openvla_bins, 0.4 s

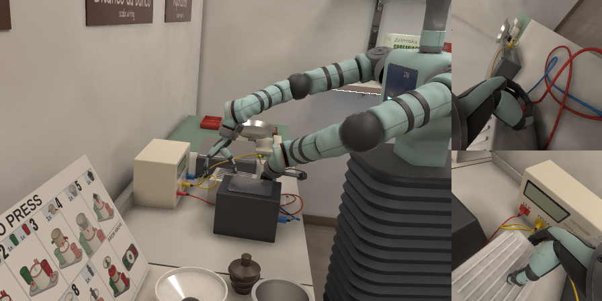R -10 74 1319, 28 96 6, -96 28 8, 67, tips 13 0 105, 17 80 105, 3 79 105. L 117 145 1322, -27 92 29, 16 34 -93, 0, tips 16 -30 90, 17 -43 91, 5 -38 53. Base. Camera 574, 8 -95 -31

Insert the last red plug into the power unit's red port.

120 127 128 128 128 128 111 128 128 128 128 126 127 128 128 128 132 129 130 128 128 128 0 128 130 129 128 127 130 128 128 128 128 128 128
